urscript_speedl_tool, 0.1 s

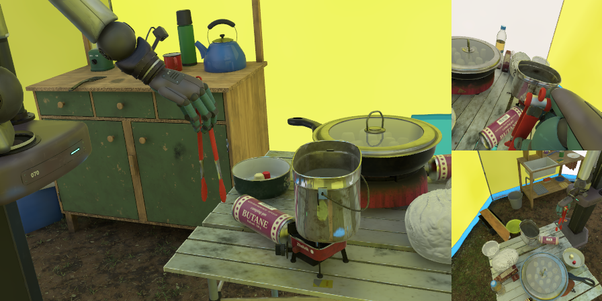R -78 309 1002, 22 95 23, 87 -8 -49, 23, tips 15 27 125, 21 66 126, 4 65 125, -13 64 121, -28 60 109. Camera 581, -3 35 93, 100 10 0

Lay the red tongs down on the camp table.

speedl(in_tool([-0.181, 0.010, 0.008, 0.00, 0.00, 0.00]), a=5)
rq_move(233)
set_thumb([0.000, 0.000, 0.000])
set_index([0.000, 0.000, 0.000])
set_middle([0.000, 0.000, 0.000])
set_ring([0.000, 0.000, 0.000])
set_little([0.000, 0.000, 0.000])
